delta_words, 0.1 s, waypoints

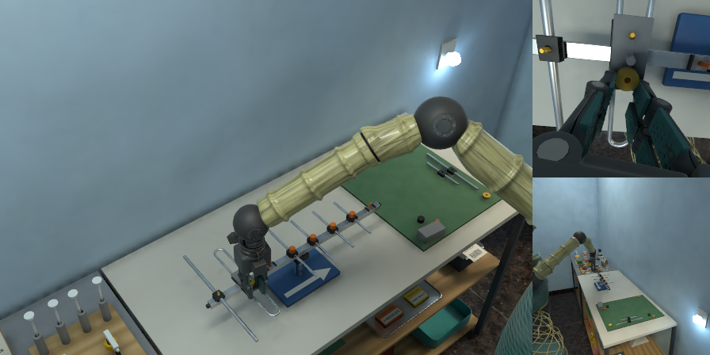R -39 1280 1015, 0 100 0, 90 0 44, 24. Base. Camera 2231, 0 67 75, 100 0 0

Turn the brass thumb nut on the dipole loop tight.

R left 18 near 2 tipaway 1 cw 50 close 9
